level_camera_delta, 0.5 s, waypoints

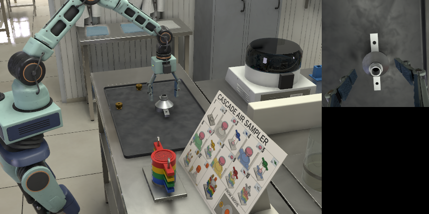R 2 842 1696, -1 100 1, 94 0 33, 104. Base. Camera 910, -1 47 88, 100 1 0

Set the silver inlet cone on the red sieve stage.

R502541499500502500500 B500500500
